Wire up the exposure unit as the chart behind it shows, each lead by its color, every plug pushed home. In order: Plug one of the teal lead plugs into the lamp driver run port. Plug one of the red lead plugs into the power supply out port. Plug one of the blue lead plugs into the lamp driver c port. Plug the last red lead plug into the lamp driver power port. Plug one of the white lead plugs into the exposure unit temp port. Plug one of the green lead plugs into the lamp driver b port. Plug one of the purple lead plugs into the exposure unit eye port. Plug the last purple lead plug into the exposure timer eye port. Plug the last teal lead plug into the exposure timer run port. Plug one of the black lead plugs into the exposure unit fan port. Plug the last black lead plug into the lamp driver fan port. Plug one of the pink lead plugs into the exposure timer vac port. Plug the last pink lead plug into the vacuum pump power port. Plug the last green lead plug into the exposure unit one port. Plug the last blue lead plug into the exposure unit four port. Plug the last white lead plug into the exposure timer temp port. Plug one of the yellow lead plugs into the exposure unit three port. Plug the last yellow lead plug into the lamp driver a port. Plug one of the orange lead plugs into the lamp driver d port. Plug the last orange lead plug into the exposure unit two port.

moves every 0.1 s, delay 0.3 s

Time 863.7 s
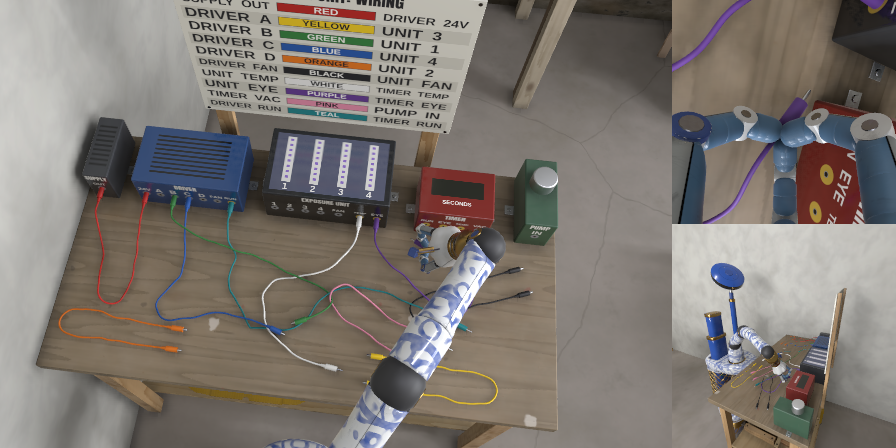C565 R557853396472588537543477587002t500490632i505503630m492506632e528791306

R504498497509530501500
R503498496514528501500m511493492
R504499496518525499500
R503499497521522498500
R507501498517516497500
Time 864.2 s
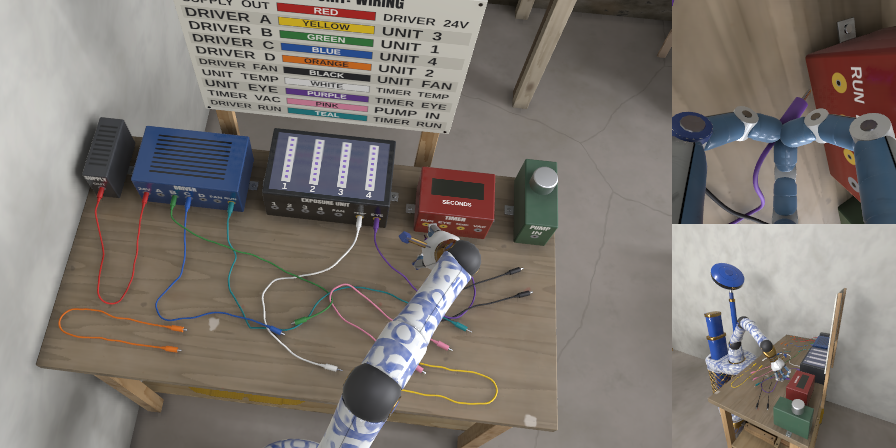C565 R560852395497586552584474548001t500490632i505503630m492506632e516777297

R514504501509509497500
R513504504t500506496i495498497m507494494
R506501503
R501500500501500500500
R500500500
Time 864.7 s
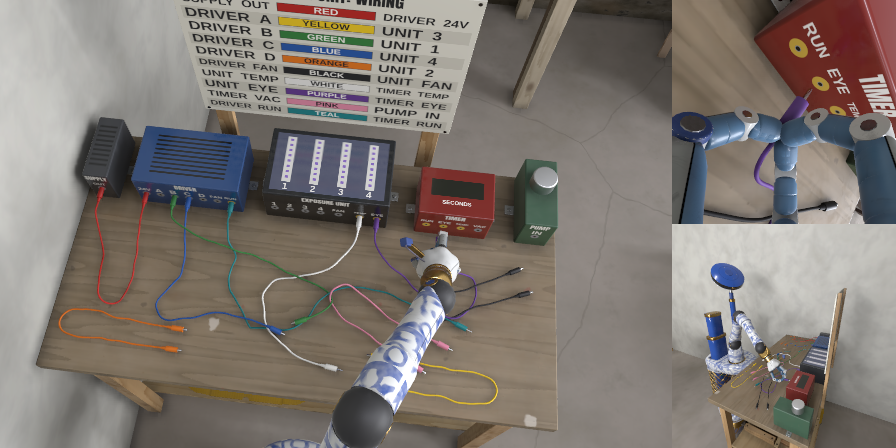C565 R566852395518569571592463512001t500490632i505503630m492506633e516773289

hold
hold
R498498504498499500500
R498498508497498501500
R500501508
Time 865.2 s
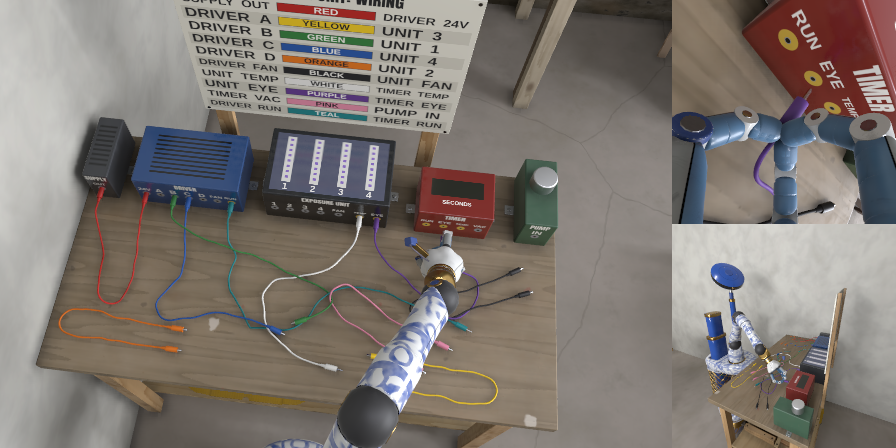C565 R567852395518568571592463512001t500490632i505503630m492506633e517773289

R503503505
R503502504
R502501504
R500499504
R499499504
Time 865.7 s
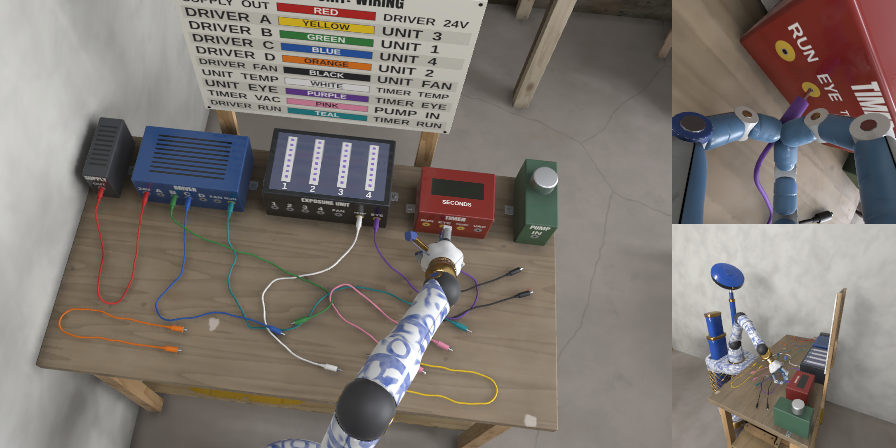C565 R567853398516570570592465514001t500490632i505503630m492506633e517775293

R500499503i495497497m508494494
Rt500507495i494497496m509494492
Rt500508495i493496495m510493492
Ri492496495m511493491
hold
